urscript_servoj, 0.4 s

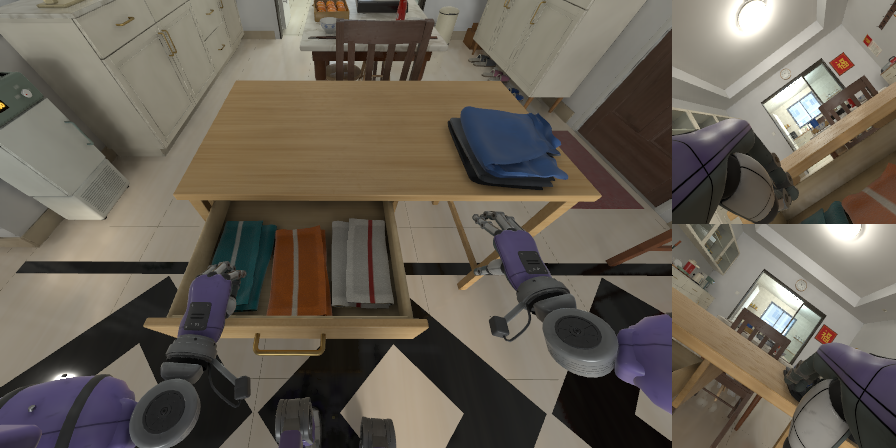R joints 62 85 -86 129 -52 -58 124, 437 -309 780, 61 -1 -79, 79 0 61, 96, tips 15 -12 123, 21 105 124, 4 106 125, -12 107 122. L joints 37 66 -78 134 -70 -76 109, 370 197 766, 71 0 -71, -71 1 -71, 0, tips 13 -49 121, 21 -51 125, 3 -50 124, -13 -51 122. Torso joints 345. Base. Head 0 54. Camera 183 0 1214, 58 0 -81, 0 -100 0
servoj([1.0763, 1.4840, -1.5091, 2.2491, -0.9132, -1.0056, 2.1728]) # right
rq_move(0) # right
set_thumb([0.015, -0.012, 0.123]) # right
set_index([0.021, 0.105, 0.124]) # right
set_middle([0.004, 0.106, 0.125]) # right
set_ring([-0.012, 0.107, 0.122]) # right
servoj([0.6468, 1.1568, -1.3611, 2.3351, -1.2148, -1.3347, 1.9097]) # left
rq_move(255) # left
set_thumb([0.013, -0.049, 0.121]) # left
set_index([0.021, -0.051, 0.125]) # left
set_middle([0.003, -0.050, 0.124]) # left
set_ring([-0.013, -0.051, 0.122]) # left
set_torso([0.345])
set_base([0.000, 0.000, 0.0000])
set_head([-0.0003, 0.9510])

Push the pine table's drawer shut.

servoj([1.0784, 1.4804, -1.5073, 2.2447, -0.9083, -1.0020, 2.1704]) # right
set_thumb([0.015, -0.011, 0.123]) # right
set_middle([0.004, 0.105, 0.125]) # right
servoj([0.6499, 1.1552, -1.3592, 2.3325, -1.2089, -1.3313, 1.9092]) # left
set_thumb([0.014, -0.043, 0.122]) # left
set_index([0.022, -0.049, 0.125]) # left
set_middle([0.004, -0.050, 0.125]) # left
set_base([-0.097, 0.000, -0.0020])
